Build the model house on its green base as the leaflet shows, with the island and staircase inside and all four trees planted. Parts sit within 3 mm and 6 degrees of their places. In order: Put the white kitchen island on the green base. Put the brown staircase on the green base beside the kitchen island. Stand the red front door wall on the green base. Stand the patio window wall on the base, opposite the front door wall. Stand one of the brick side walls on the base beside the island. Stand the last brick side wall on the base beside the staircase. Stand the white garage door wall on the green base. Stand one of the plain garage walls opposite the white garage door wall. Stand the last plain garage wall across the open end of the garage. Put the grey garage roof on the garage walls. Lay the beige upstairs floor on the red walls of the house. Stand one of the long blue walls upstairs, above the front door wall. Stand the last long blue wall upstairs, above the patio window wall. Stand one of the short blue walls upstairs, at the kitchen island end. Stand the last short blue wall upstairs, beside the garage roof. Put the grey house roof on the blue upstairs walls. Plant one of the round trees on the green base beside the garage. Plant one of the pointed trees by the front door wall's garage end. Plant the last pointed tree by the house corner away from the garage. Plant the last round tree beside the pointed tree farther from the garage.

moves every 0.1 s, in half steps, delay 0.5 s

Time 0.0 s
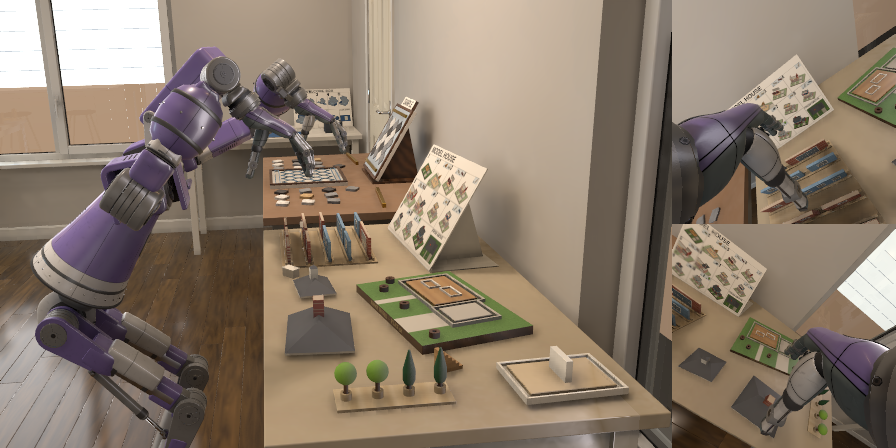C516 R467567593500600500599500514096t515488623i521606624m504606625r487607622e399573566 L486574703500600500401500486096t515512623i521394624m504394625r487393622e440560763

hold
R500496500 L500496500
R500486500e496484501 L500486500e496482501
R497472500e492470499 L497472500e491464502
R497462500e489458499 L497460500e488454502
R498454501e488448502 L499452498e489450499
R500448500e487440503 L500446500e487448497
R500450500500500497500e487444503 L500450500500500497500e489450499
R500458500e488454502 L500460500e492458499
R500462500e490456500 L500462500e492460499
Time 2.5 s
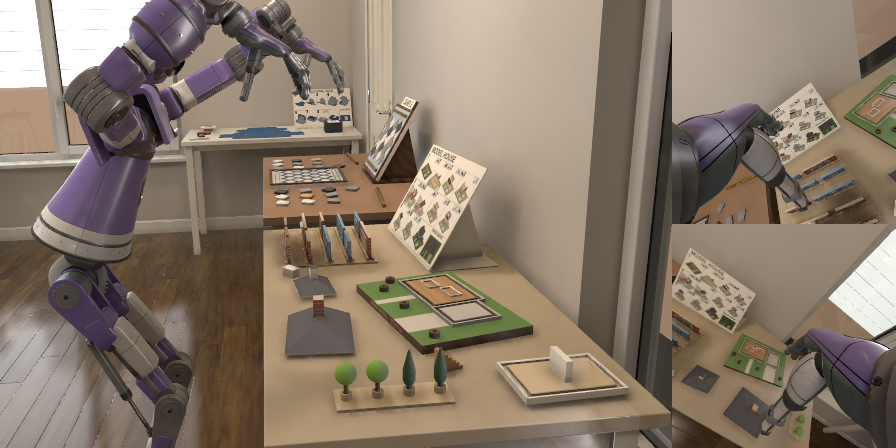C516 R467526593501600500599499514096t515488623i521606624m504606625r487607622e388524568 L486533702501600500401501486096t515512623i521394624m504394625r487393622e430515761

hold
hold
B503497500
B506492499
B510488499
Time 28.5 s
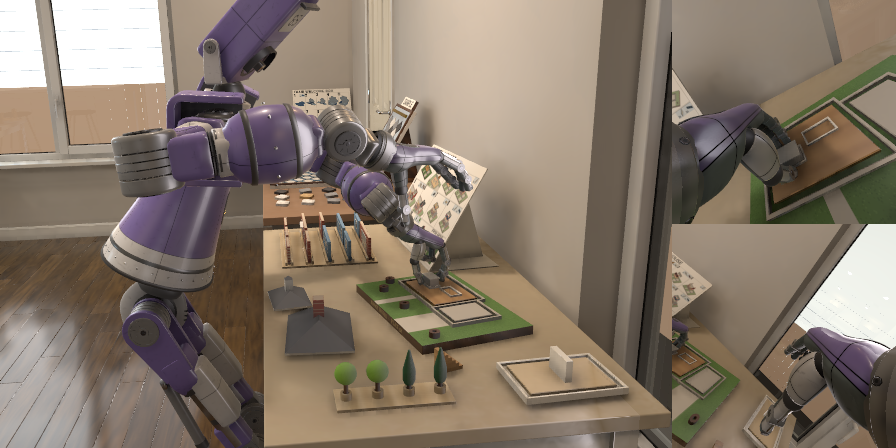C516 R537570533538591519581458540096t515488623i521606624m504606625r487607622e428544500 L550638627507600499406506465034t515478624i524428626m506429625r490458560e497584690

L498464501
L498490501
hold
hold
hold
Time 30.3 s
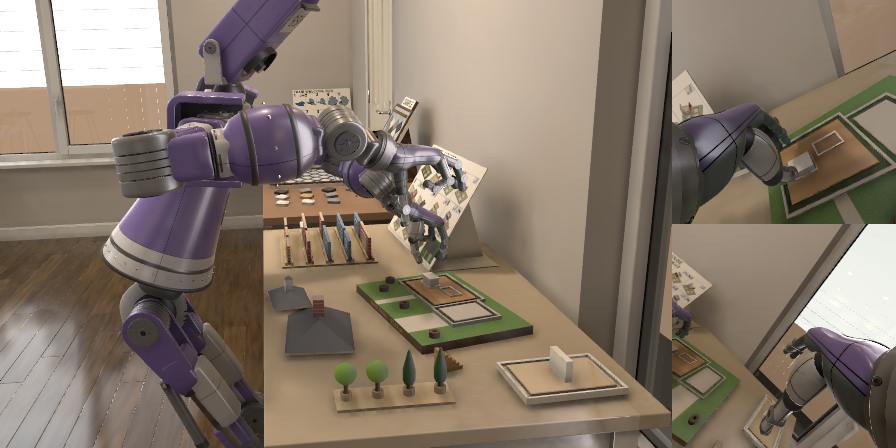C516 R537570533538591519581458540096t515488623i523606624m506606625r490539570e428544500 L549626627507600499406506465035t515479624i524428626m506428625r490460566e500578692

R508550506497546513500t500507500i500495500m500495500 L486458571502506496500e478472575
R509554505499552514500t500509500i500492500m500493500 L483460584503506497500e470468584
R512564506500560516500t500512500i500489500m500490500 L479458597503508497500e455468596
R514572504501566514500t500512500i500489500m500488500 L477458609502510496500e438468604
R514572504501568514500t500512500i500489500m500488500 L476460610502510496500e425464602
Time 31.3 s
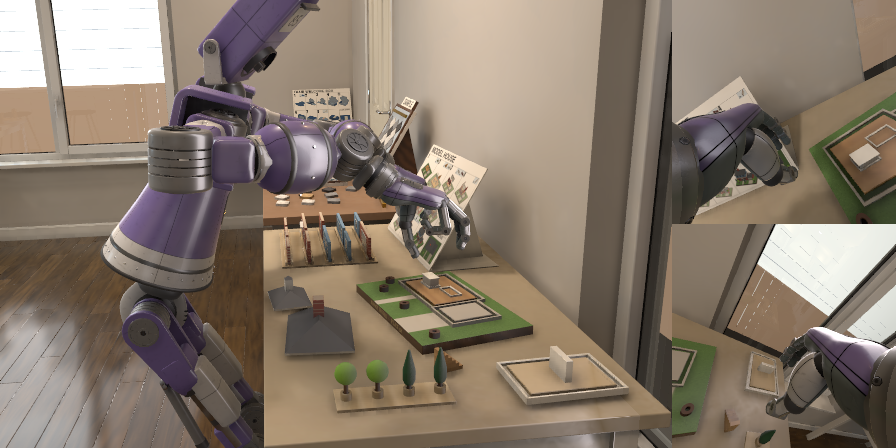C516 R540594534523597494593477473058t515511624i524583626m506583625r490540566e448546499 L542606660512599500404512474035t515479624i524428626m506428625r490460566e484566727

R508590501510554510500t500499500i500499500m500499500 L472462608502512493500
R506580501508540506500t500498500r500500501 L469462611502514493500
R503560500505522503500 L467460612502516490500
R500534500501510502500i500501500 L465456609501518489500
L464454604501518489500
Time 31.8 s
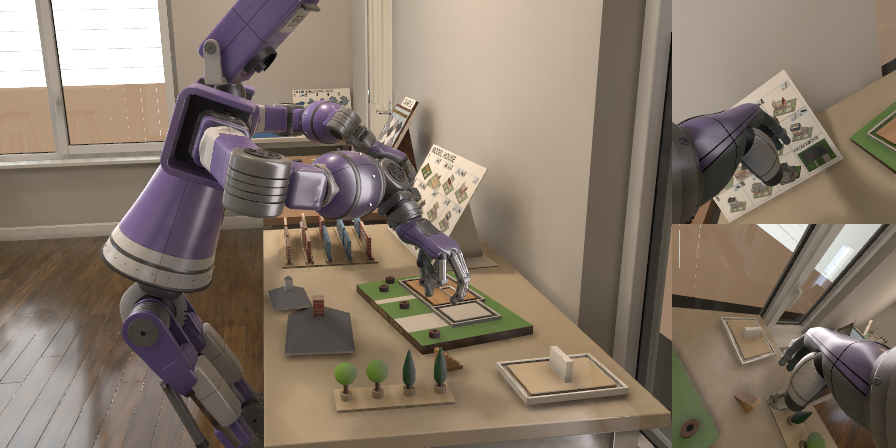C516 R543614535506600495566492425045t515517624i524577625m506577625r490540565e469555505 L535597688518598501403518484035t515479624i524428626m506428625r490460566e459557745

L461450598499522486500e401472483
Re502492499 L458448585500526484500e417484480
L461446566499524483500
L465450539499524483500
L476464515498520488500
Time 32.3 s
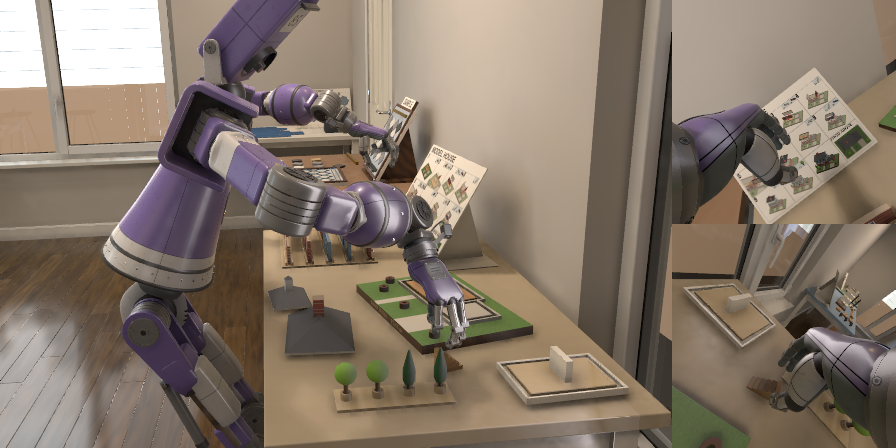C516 R544632535500600500539500408044t515517624i524576625m506576625r490540566e479563511 L527586717526597499403526498035t515479624i524428626m506428625r490460566e423545751

L488484502499510496500
hold
hold
hold
R500512500 L500500500
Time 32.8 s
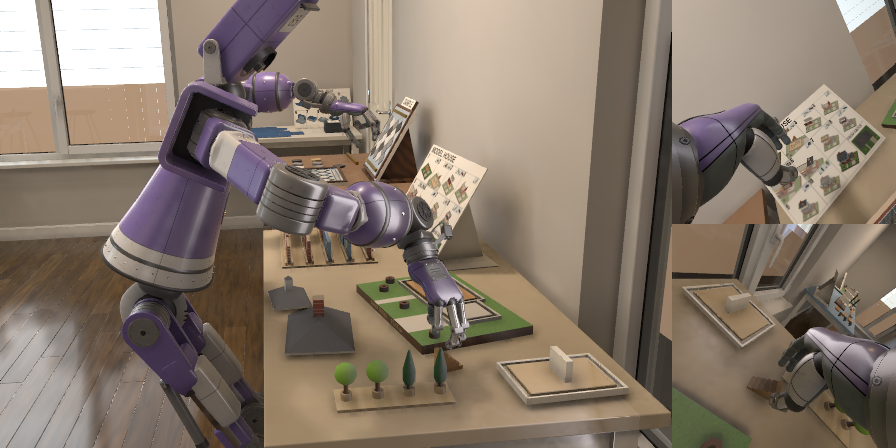C516 R544632535500600500539500408044t515517624i524576625m506576625r490540566e479562511 L516571737541591491411542520035t515479624i524428626m506428625r490460566e401542746

R501526502
R501542502500502500500
R500550500
R499540498
R500522500
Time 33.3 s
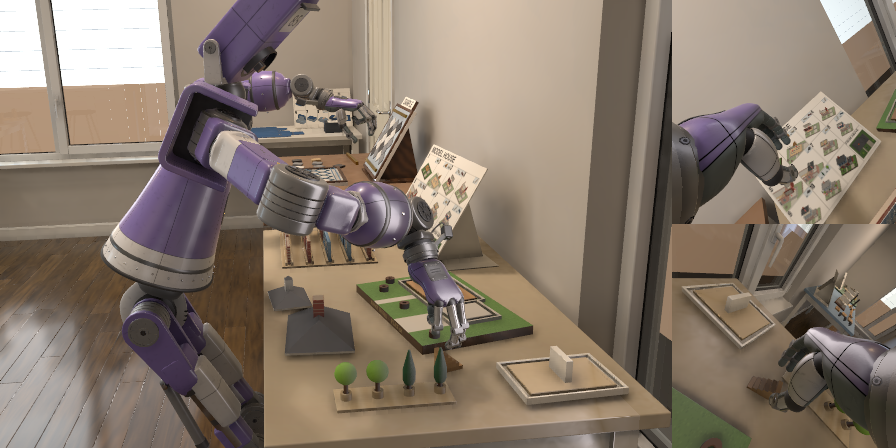C516 R544633535500600500539500408044t515517624i524576625m506576625r490540566e480562511 L515570737541591490412542522035t515479624i524428626m506428625r490460566e401542746

R500510500
hold
hold
Rt500503500i500497500m500497500
Rt500505500i500495500m500495500
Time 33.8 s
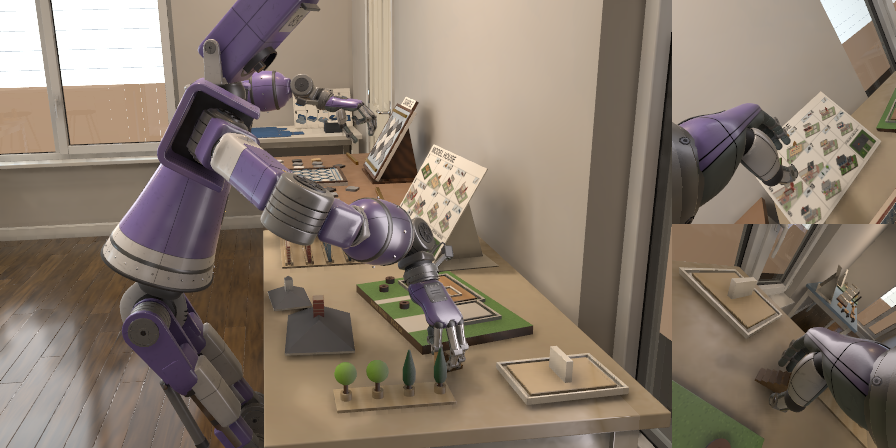C516 R544643535500600500539500408044t515517624i524576625m506576625r490540566e481567513 L515569737541591490412542522035t515479624i524428626m506428625r490460566e401542746

hold
Rt500504500i500495500m500495500
Rt500503500i500495500m500495500
Rt500503500i500495500m500495500
Rt500504500i500495500m500495500
Rt500504500i500495500m500495500
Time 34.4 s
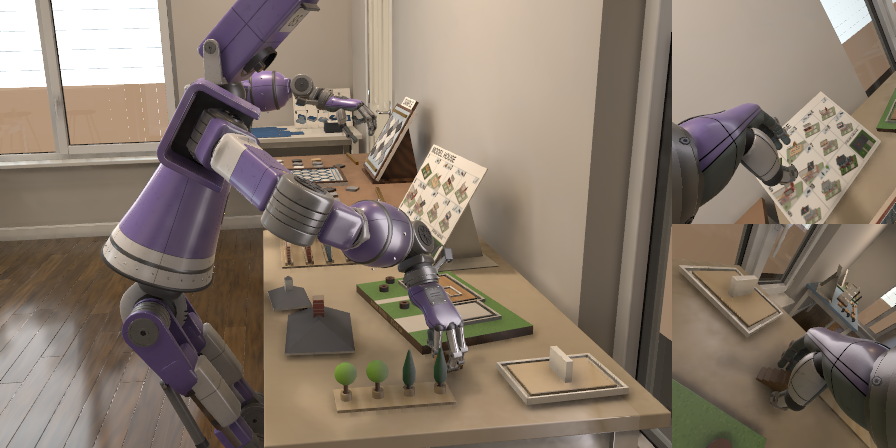C516 R544644535500600500538500408036t515521624i524572625m506572625r490540566e481567513 L515570737541591490412542522035t515479624i524428626m506428625r490460566e401542746

Rt500504500i500495500m500495500
Rt500504500i500495500m500495500
Rt500501500i500495500m500495500
Rt500504499i500498499m500498499
Rt501512497i499496498m500496498r500500498
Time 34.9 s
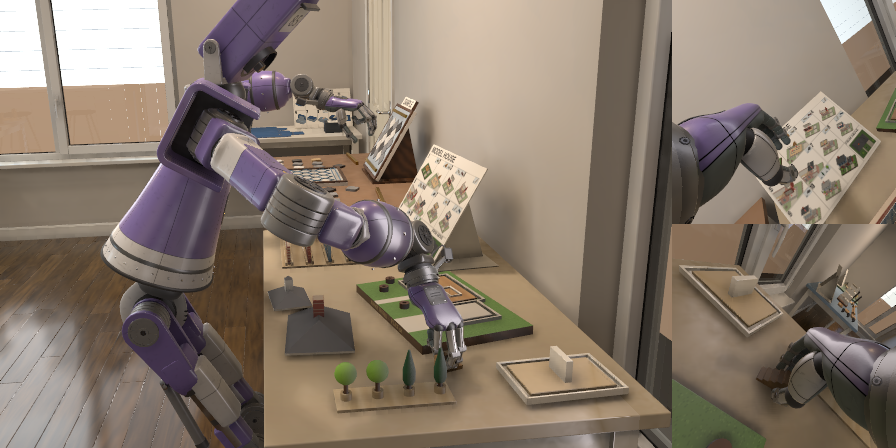C516 R544644535500600500538500408025t515525624i524565625m506565625r490540566e481567513 L515570737541591490412542522035t515479624i524428626m506428625r490460566e401542746

Rt501520494i498493497m500493496r500500497
Rt501521494i498491497m500492496
Ri499490497m499490496r500500497
Ri499490497r500500497
Rt502519494
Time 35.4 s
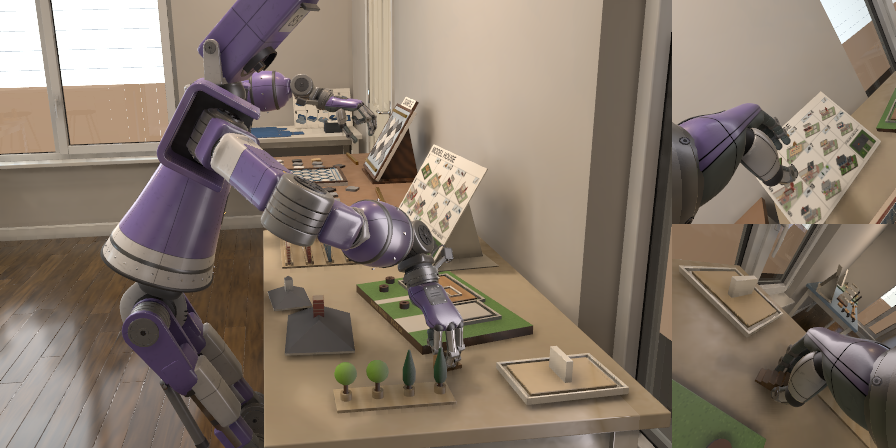C516 R544644535500600500538500408019t515527624i524561625m506561626r490540566e481567513 L515570737541591490412542522035t515479624i524428626m506428625r490460566e401542746

Rr500500497
R500498500
R500492500
R500480500r500501497
R500464500
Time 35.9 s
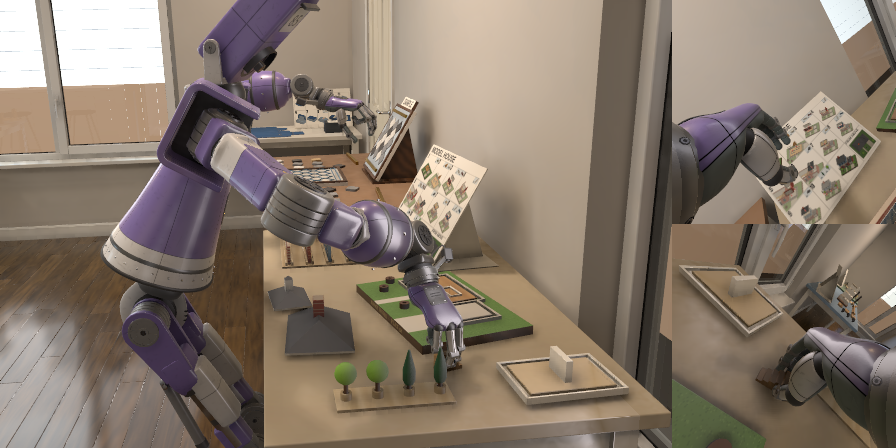C516 R544644535500600500538500408017t515529624i524561625m506561625r490540561e481567513 L515570737541591490412542522035t515479624i524428626m506428625r490460566e401542746

R500450500
R500442500r500501499
R501444502
R501468502
R500490500
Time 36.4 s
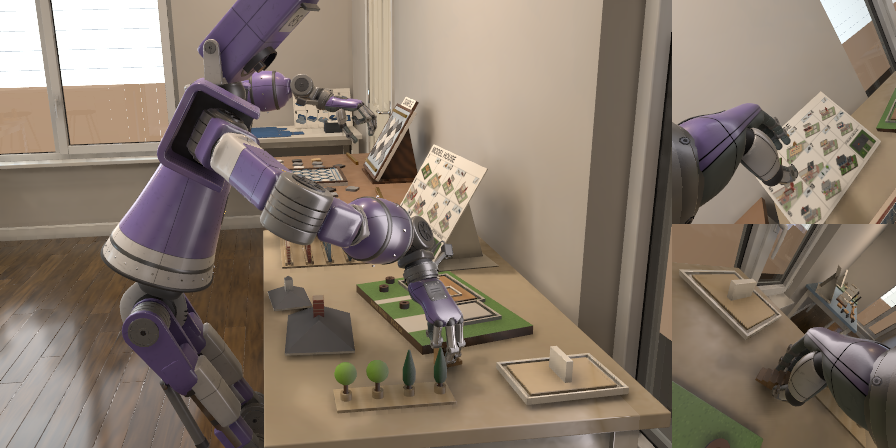C516 R544641535500600500538500408017t515529624i524561625m506561625r490541557e481566513 L515570737541591490412542522035t515479624i524428626m506428625r490460566e401542746

hold
hold
hold
R506496526500484500500e508494504
R513490557500468500500
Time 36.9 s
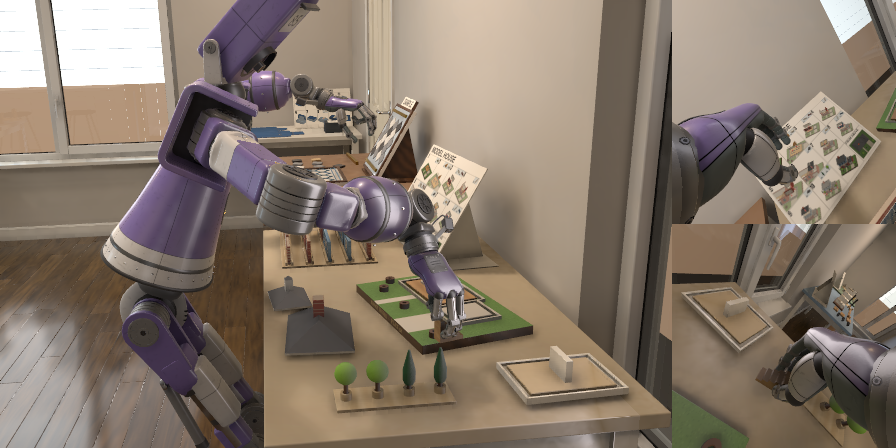C516 R544629535500600500538500408017t515529624i524561625m506561625r490542556e479562511 L515570737541591490412542522035t515479624i524428626m506428625r490460566e401542746

R518486583499454498500
R522486600499444498500
R523486608499438498500
R523488605500438497500e532502523
R525490606502438499500e534500526
R524490609502438499500e535502531
R523492608500438497500e534504532
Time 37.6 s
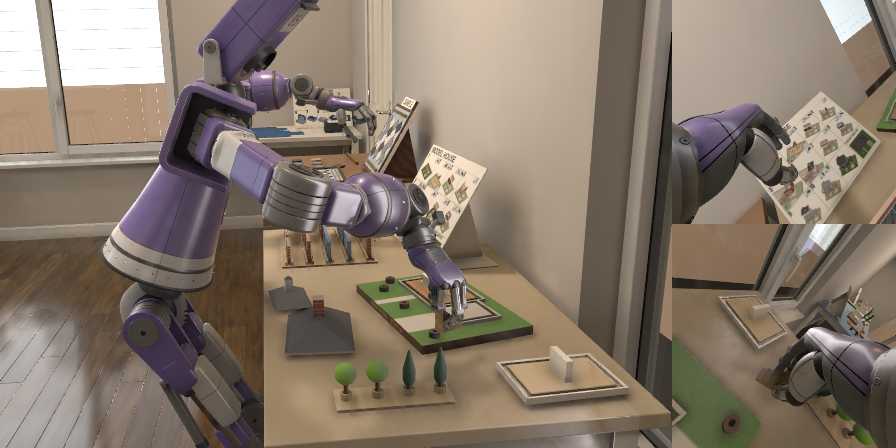C516 R547627549500600499562499421017t515529624i524561625m506561625r490542556e484562514 L515570737541591490412542522035t515479624i524428626m506428625r490460566e401542746

R523496608500438497500e535504533
R523502608502438499500e536504538
R523506605502440499500e536504541
R521514596503444497500
R519522580503454497500
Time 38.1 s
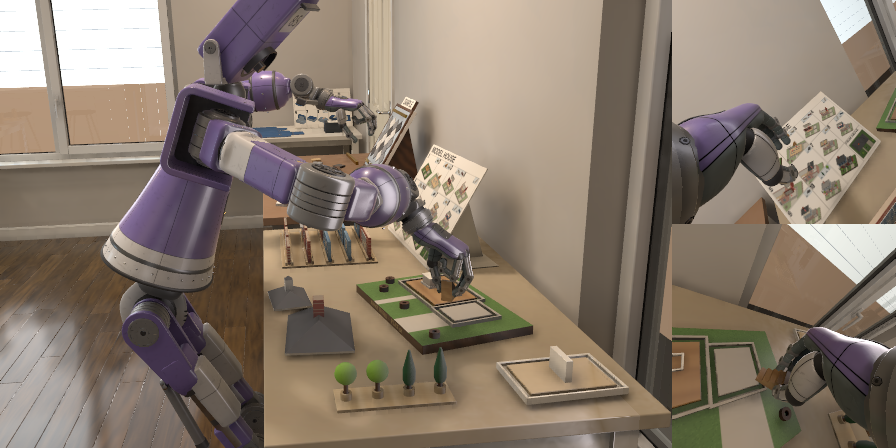C516 R553624576502600499593498463017t515529624i524561625m506561625r490542556e491563520 L515569737541591490412542522035t515479624i524428626m506428625r490460566e401542746

R512528552502470499500
R506530526502484499500
R503520510
R501508502500498500500
hold
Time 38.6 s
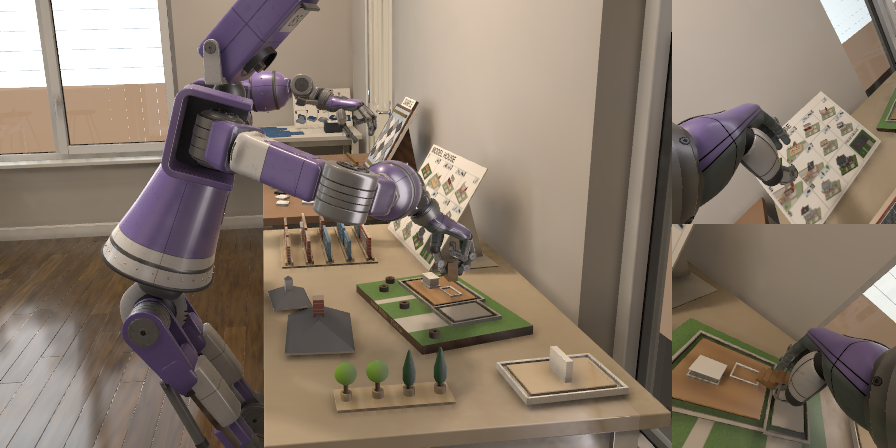C516 R559625604504600501598496519017t515529624i524561625m506561625r490542556e501565531 L515570737541591490412542522035t515479624i524428626m506428625r490460566e401542746

hold
hold
R502500496498500501500
R503502495495500504500
R502516496
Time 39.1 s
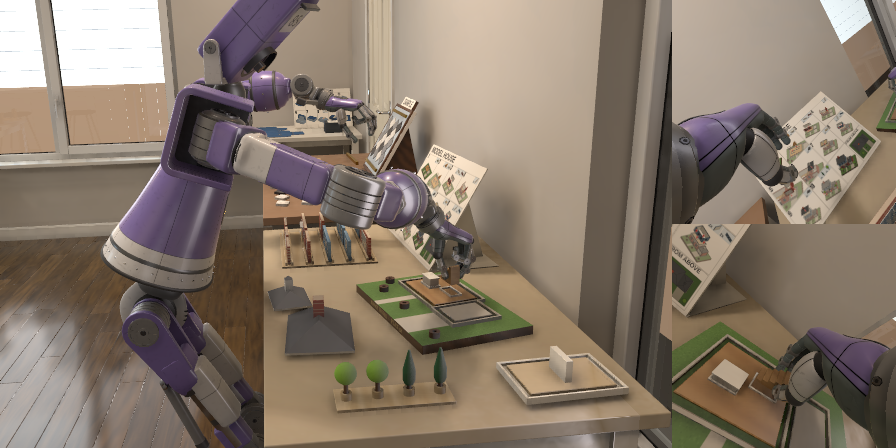C516 R561630612504600502594495535017t515529624i524561625m506561625r490542556e503567536 L515570737541591490412542522035t515479624i524428626m506428625r490460566e401542746

R500530500
R500528500
R502516499499500498500
R499512498
R498510501
R500508500
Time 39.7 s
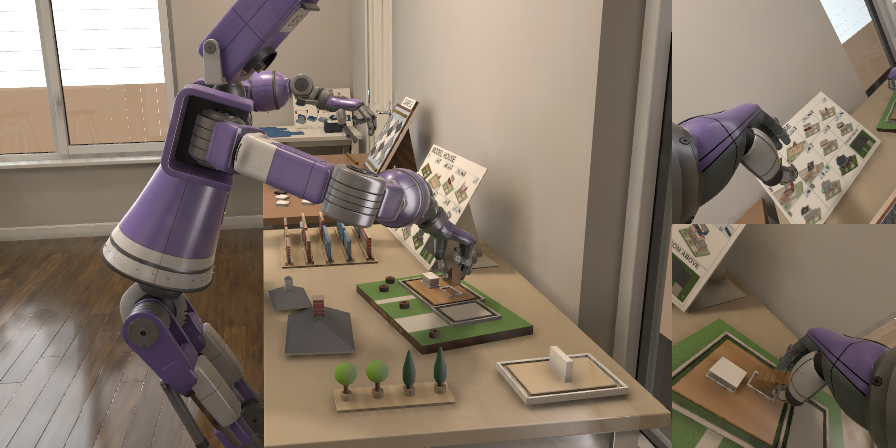C516 R561632611503600500594498535017t515529624i524561625m506561625r490542556e504567536 L515569737541591490412542522035t515479624i524428626m506428625r490460566e401542746

hold
hold
hold
hold
Rt500510498i499495499m500495498
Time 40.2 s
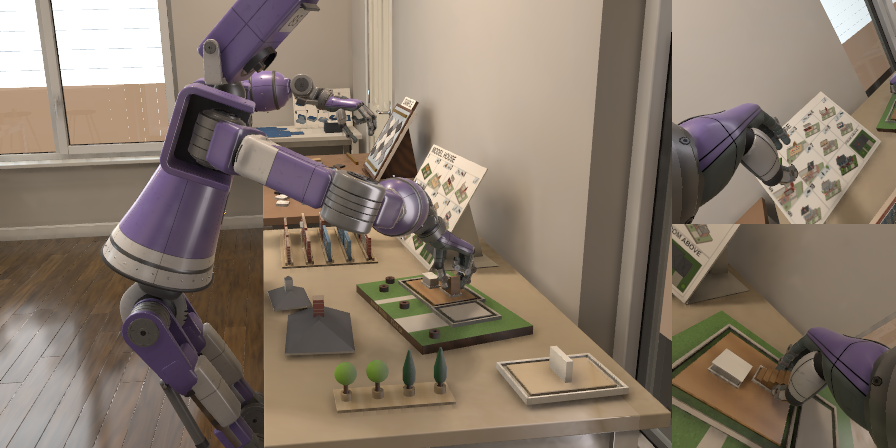C516 R561636611503600499594497535017t516529624i524561625m506560625r490542556e504570537 L515569737541591490412542522035t515479624i524428626m506428625r490460566e401542746

Rt500501500i500499500m500499500
Rt500499500i500501500m500501500
Rt500499500i500502500m500502500
Rt500498500i500502500m500502500
Rt500498500i500503500m500503500
Rt500493500i500508500m500508500r500499504
Rt500495500r500498506
Rt500498500r500498506
Rr500499506
hold
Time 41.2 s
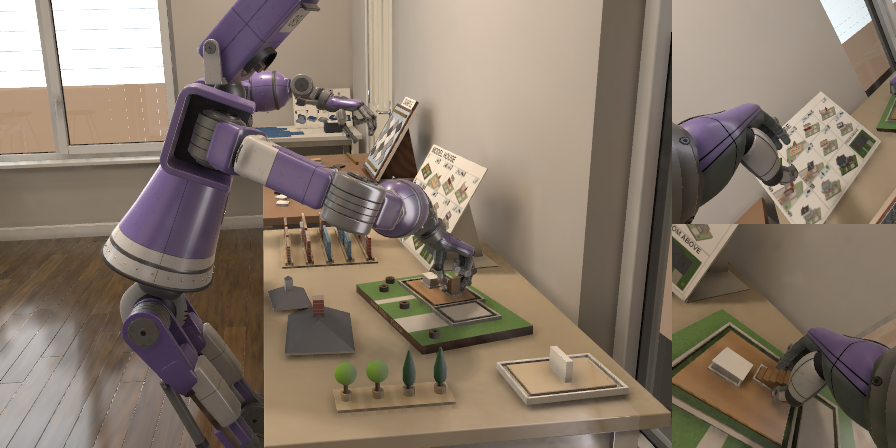C516 R561637611503600499594498535022t516527624i524563626m506563626r490542556e504570537 L515570737541591490412542522035t515479624i524428626m506428625r490460566e401542746

Rt499500500
R500492500r500500501e504488499
R500480500
R500458500
R497438500
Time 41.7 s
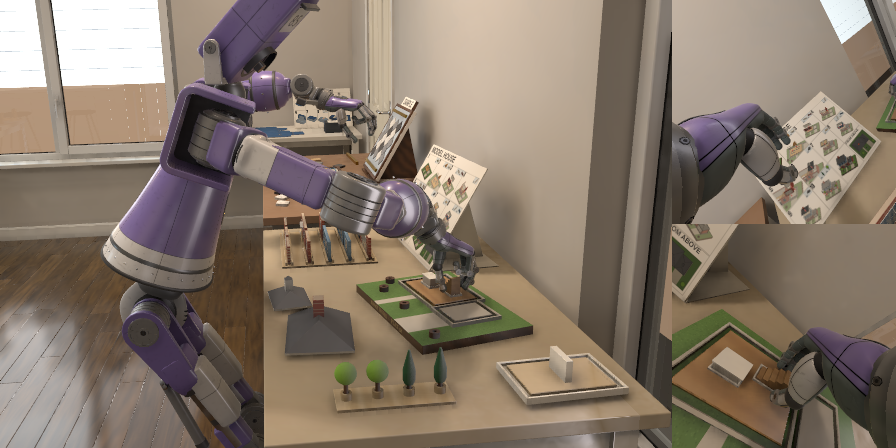C516 R561637611503600499594497535034t516522624i524571626m506571626r490540564e504570537 L515570737541591490412542522035t515479624i524428626m506428625r490460566e401542746

R497442500
R500466500
R500490500
hold
hold
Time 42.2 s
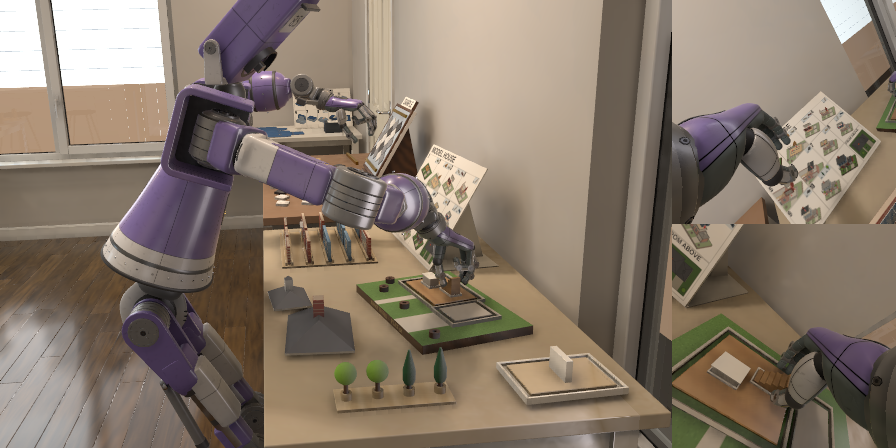C516 R561632611503600499594497535034t515522624i524571626m506571626r490540566e504567536 L515570737541591490412542522035t515479624i524428626m506428625r490460566e401542746

hold
R493482475502498496500 L480520501501496504500
R483462444504498492500 L456540503503490510500m500499500
R473444419505498491500e440464420 L434558502504486517500
R467436406506496488500 L424570502504484520500
R468432400506496488500 L420580506503482523500
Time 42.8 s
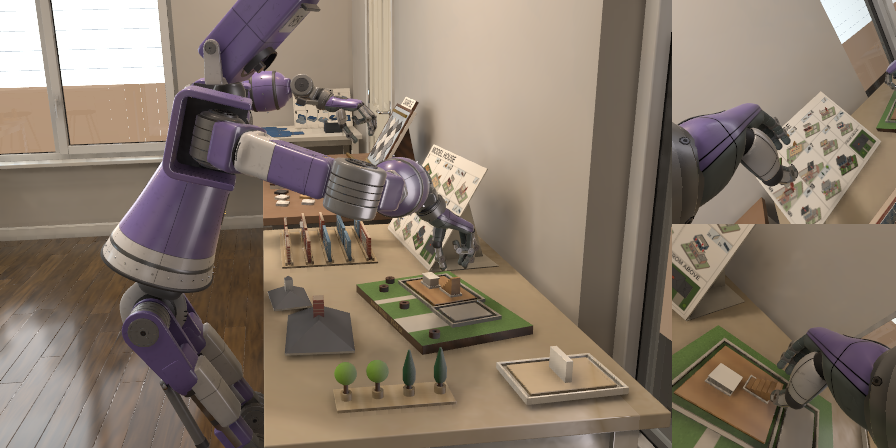C516 R561624611503600499594497535034t515522624i524571626m506571626r490540566e504564535 L515570737541591490412542522035t515479624i524428626m506428625r490460566e401542746

R468432400506496488500 L421582507503482523500
R466430398507496487500 L423584506502482524500e469470474
R466430398507496487500 L424584505500484523500e481474480
R468430397506496488500 L428588507499484521500e489476486
R469432399506496488500 L433588506501484520500e498488494
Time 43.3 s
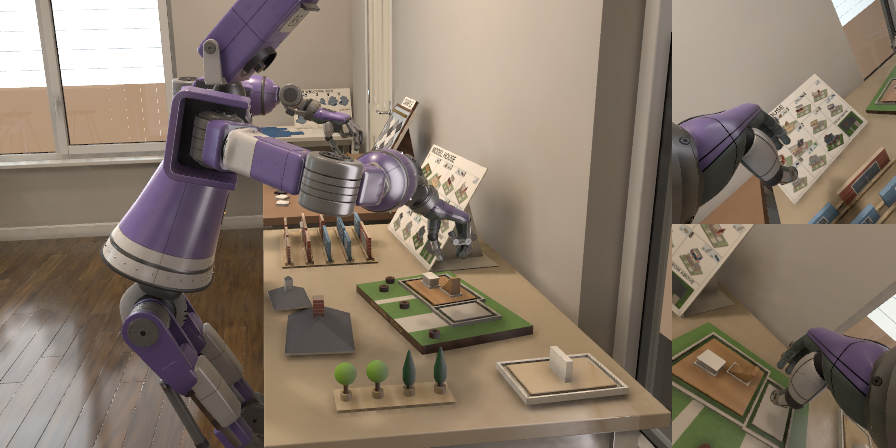C516 R556613595511599503592489537034t515522624i524571626m506571626r490540566e492557519 L502582738531595496406531514036t515479624i524428626m506427625r490460566e391538740

R469434402507496487500 L445584506501488517500e498506501
R469432399507496487500 L455576505499490514500e499522506
R468430397508496488500 L471562503499494508500
R470434403508496488500e417502503 L486542501501498504500
R475448422505498491500e445510506 L496524501
